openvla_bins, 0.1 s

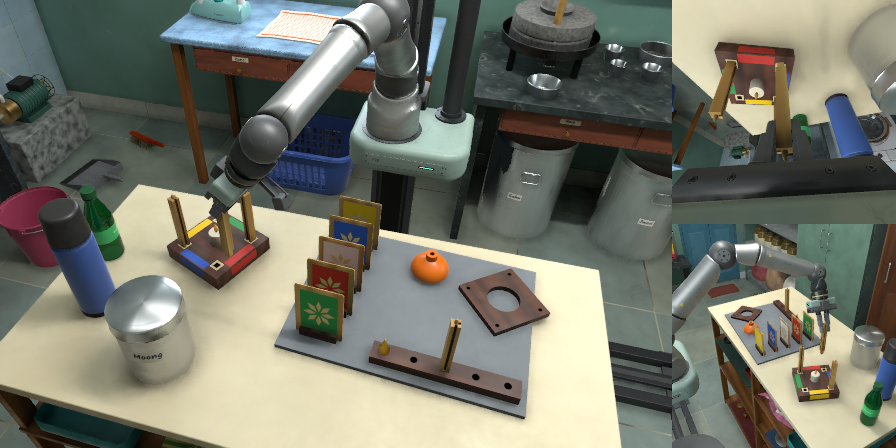R -221 -31 1019, -48 46 75, -45 60 -66, 16. Camera 884, 1 -74 -67

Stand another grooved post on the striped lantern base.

118 131 139 128 138 137 0
